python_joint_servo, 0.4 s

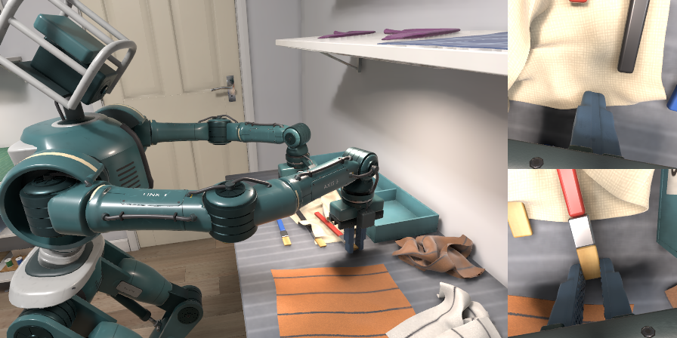R joints 86 17 -84 45 85 -90 -74, 628 -174 22, 1 2 -100, 98 20 1, 17. L joints 80 16 -77 66 77 -95 -41, 564 86 14, 1 0 -100, -100 -1 -1, 0. Torso joints 269. Base. Camera 345 -774 498, 9 92 -39, 99 -13 -7
right.servo_j([1.508, 0.292, -1.473, 0.778, 1.483, -1.569, -1.286])
right.gripper.move(0.017)
left.servo_j([1.403, 0.283, -1.350, 1.153, 1.350, -1.657, -0.719])
left.gripper.move(0.000)
torso.move(0.269)
base.move(0.000, 0.000, 0.000)

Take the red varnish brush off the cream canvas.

right.servo_j([1.508, 0.293, -1.473, 0.769, 1.484, -1.569, -1.296])
right.gripper.move(0.010)
left.servo_j([1.398, 0.281, -1.353, 1.150, 1.348, -1.653, -0.721])
